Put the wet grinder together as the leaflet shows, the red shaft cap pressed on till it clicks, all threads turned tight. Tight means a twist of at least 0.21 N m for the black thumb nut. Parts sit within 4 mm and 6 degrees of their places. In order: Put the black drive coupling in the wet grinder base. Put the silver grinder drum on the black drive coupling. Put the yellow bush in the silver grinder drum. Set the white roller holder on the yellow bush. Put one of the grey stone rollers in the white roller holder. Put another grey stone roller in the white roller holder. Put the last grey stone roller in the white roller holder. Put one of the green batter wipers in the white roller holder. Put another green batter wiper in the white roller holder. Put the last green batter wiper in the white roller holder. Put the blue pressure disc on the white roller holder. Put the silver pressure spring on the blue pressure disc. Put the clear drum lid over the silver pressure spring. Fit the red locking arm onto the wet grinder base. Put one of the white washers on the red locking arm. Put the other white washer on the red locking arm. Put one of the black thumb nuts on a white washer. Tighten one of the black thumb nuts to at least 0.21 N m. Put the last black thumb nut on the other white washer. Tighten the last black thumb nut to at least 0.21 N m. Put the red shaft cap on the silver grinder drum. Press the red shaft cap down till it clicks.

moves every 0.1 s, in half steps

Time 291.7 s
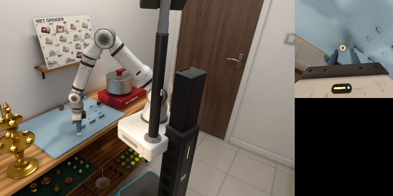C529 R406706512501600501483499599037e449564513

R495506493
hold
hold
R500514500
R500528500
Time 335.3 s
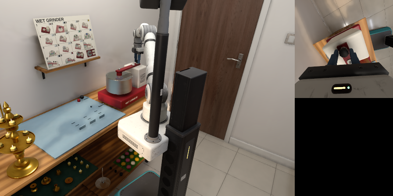C529 R487647677501600500564499424036e504569588

R500500500498382500500
R502500500498382500500
R502500500498382500500
R500500500500382500500
R500500500500382500500
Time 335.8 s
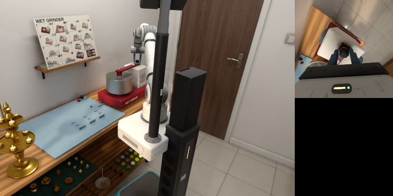C529 R487647677501600500599499515036e504570588

R500500500500382500500
R500500500500382500500
R500500500500382500500
R500498498498380498500
R500498498498380498500
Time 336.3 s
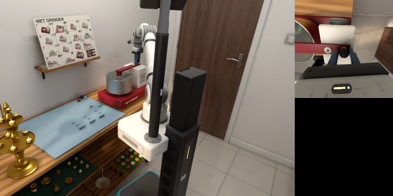C529 R487647677501600500538500593036e504570588

R500500500500382500500
R500500500500382500500
R500500500500382500500
R500500500498382500500
R500500500498382500500
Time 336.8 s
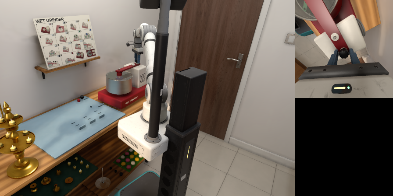C529 R487647677501600500441501581036e504570588

R502500500500382500500
R500498498500382500500
R500498498500388500500
R500500500500426500500
hold
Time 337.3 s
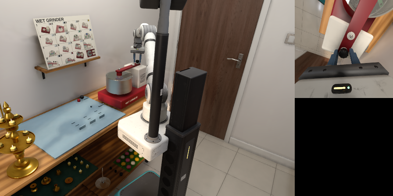C529 R487647677501600500400501510036e504569588

hold
R500500500500500500480
hold
hold
hold
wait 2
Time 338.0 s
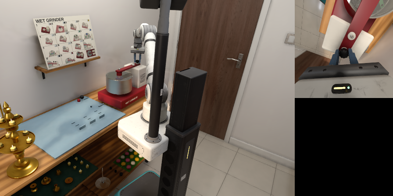C529 R487647677501600500400501510029e504569588

R498500500500544500500
R498500500500586500500
R498500500500610500500
R498500500500612500500
R498500500502612500500
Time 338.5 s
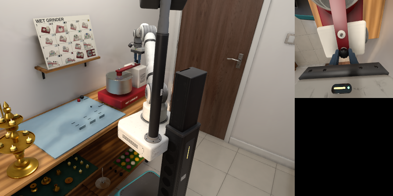C529 R487647677501600500427501569029e504570588

R498500500502610500500
R500500500502610500500
R500500500502612500500
R500500498502612500500
R500500498502612500500
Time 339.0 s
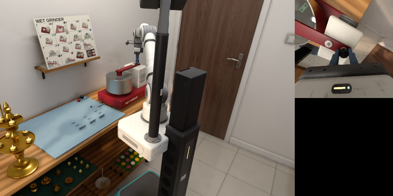C529 R487647677501600499515501599029e504570588

R500500498502612500500
R500500498502612500500
R498500498502612500500
R498500498502610500500
R498500498500610498500
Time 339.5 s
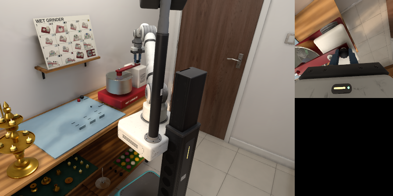C529 R487647678501600500590500544029e504570588

R498500498500612498500
R498500498500612500500
R498500498502612500500
R498500498502612500500
R498500498500612500500
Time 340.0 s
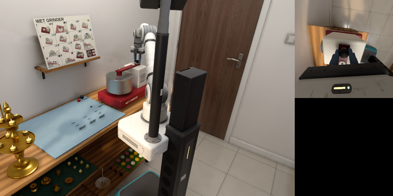C529 R487647678501600500588499452029e504570588

R498500498500614500500
R498500500500606500500
R500500500500570500500
hold
hold
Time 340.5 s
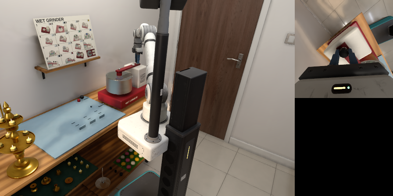C529 R487647677501600500537499407028e504570588

hold
R500500500500538500500
R500500500500568500500
R500500500500560500500
hold
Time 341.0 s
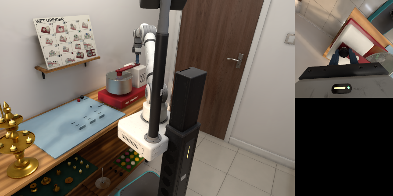C529 R487647677501600499509499400030e504570588

hold
hold
R500500498500502498510
R500500498500502498507
hold
hold
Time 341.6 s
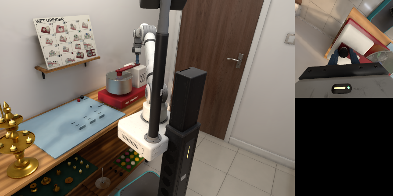C529 R487647677501600499506499400036e504570588

hold
hold
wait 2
R500472500
R498446498
R488432490500492500500
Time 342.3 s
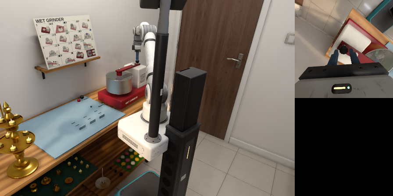C529 R487640677501600500506500400036e504569587

R475440479500482498500
R459458468501472494500
R446478458501464492500
R439496453501460492500
R437506453503458492503
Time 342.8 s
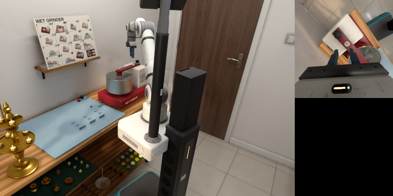C529 R475634668506600502533500406036e499563580

R437510453503460492500
R437512453503460492500
R439516455503460492500
R439518455505458493500
R437518453505460493500
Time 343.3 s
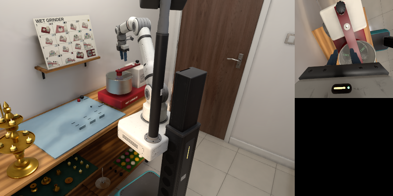C529 R459638656511599509564500424039e492557570

R437516453505460493500
R437518455505460495500
R437520455507460495500
R435520454507460495500
R435520452507458495500
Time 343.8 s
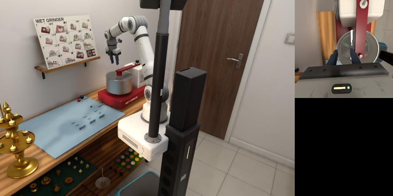C529 R443642644512598519587499450039e486554562

R435524454507458497500
R437526455507460497500
R437530455508460499500
R436532457508460499503
R438538459508460499500
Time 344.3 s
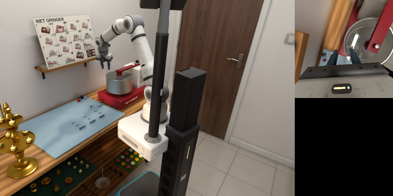C529 R427650633505596529599500484041e481552555

R438542461508460499500
R437552463508460499500
R437556467508458499500
R434566472508458501500
R433576478508460503500
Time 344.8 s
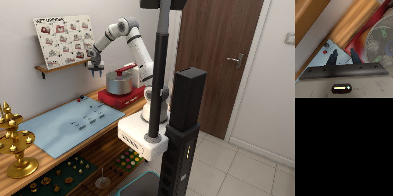C529 R411664625493593535598499520042e474555554

R429586486508460503500
R429592490508460503500
R426596495508460503500
R427596500508464503500
R430592504507466505500
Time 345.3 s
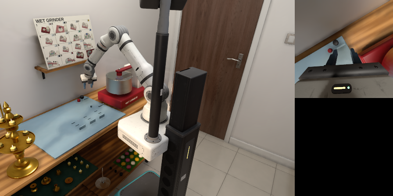C529 R393688623479591536586499551042e460568560

R436584505505470505500
R448564505503476505500
R462544506504484503500
R481522503
R496508501
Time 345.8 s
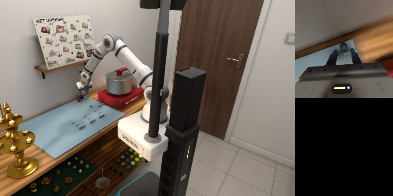C529 R383700624472589535577499564042e451581565

hold
hold
hold
R497512504
R492524509
R490536512
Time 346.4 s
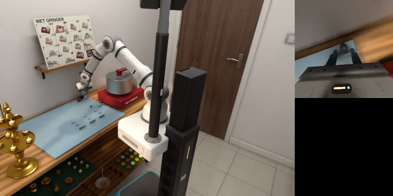C529 R382703625472589535577500563042e450583566

R487536514
R490532512
R492524511
R497514506
hold
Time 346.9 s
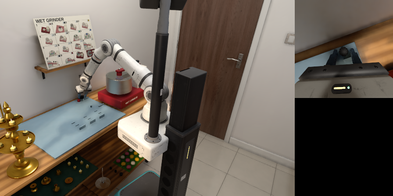C529 R380710628472589535577500563042e447590568

hold
R500498500500500500460
R500498500500500500460
R500498500500500500460
R500500500500500500462
hold
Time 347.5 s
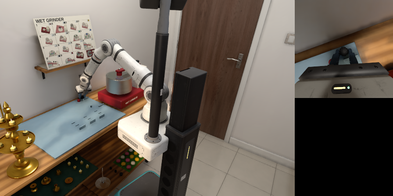C529 R380710628472589535577500563028e447589568

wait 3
R502476498
R508448499500498500500
R529418499502498502500
R551410499502496502500
R566406505502496502500
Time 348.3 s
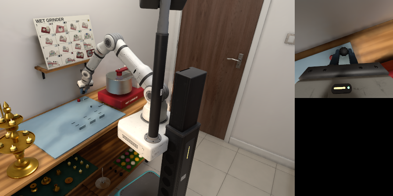C529 R385696627470589535576500565028e454578566

R571410514
R571412522502498500500
R570414528
R571416535500498500500
R572418541500498500500
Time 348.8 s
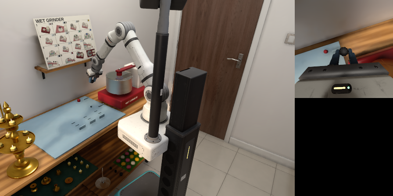C529 R403674633468588536575500566028e471562562

R573422545
R575426546
R579430546
R583434549
R587440550
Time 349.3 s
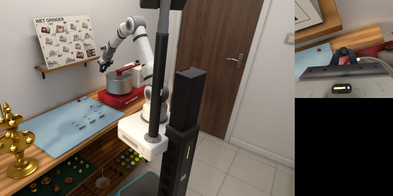C529 R422656645468588535574500567028e486553560

R591446548498502498500
R596454545
R600458544
R603464540500502500500
R605466538500504498500
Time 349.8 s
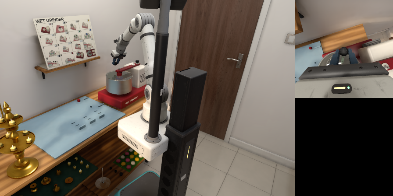C529 R446644656469588535575500566028e498549560

R605470537498504498500
R608474535
R602482530498502500500
R595488527
R574494521500502498500
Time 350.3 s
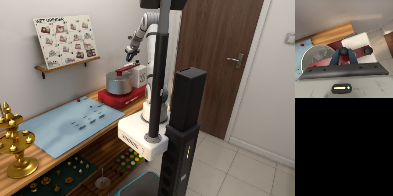C529 R472638664470589534576501565028e508548561

R552498515500502498500
R527500507
R510500502
hold
hold
hold
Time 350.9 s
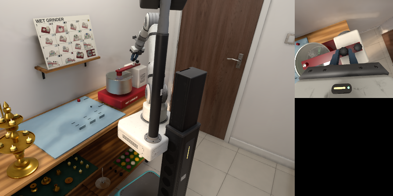C529 R479638667471589535577500564028e510549562

R500510498
R502520498
R502524498
R500520500
R500518500
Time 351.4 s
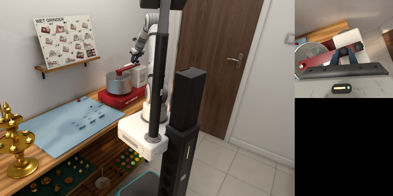C529 R479642666471589535577500564028e510549563

R500518500
R500514500
hold
hold
R500506500500500500510
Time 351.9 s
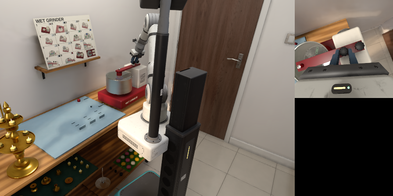C529 R479644666471589535577500564028e510550564

R500506500500500500508
hold
hold
R498498500495498495500
R498500500486492485500
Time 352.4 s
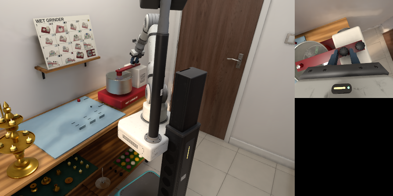C529 R479645666472590533576500565036e509550565

R498502502479486478500
R500502500476486476500
R500502500476486476500
R502500498476486476500
R502500500476486476500
